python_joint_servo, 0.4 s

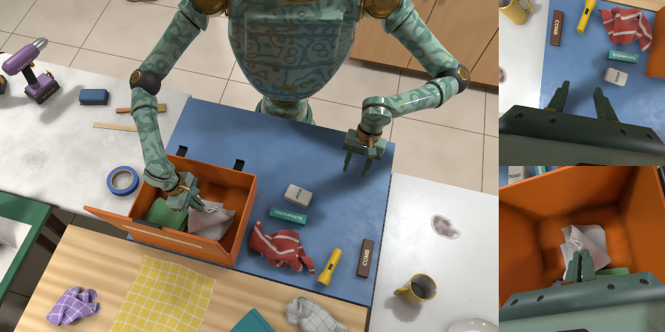R joints 52 42 -54 70 109 -83 -39, 541 -265 112, 11 46 -88, 97 -23 0, 4. L joints 50 52 -58 124 82 -102 76, 437 204 199, 36 -12 -93, -31 -95 0, 46. Torso joints 409. Base. Camera 1069 -60 1368, -47 -4 -88, -5 100 -2
right.servo_j([0.914, 0.734, -0.946, 1.223, 1.908, -1.450, -0.674])
right.gripper.move(0.004)
left.servo_j([0.870, 0.900, -1.007, 2.171, 1.434, -1.774, 1.320])
left.gripper.move(0.046)
torso.move(0.409)
base.move(0.000, 0.000, 0.000)

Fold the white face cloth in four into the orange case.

right.servo_j([0.890, 0.778, -0.911, 1.212, 1.970, -1.462, -0.739])
right.gripper.move(0.002)
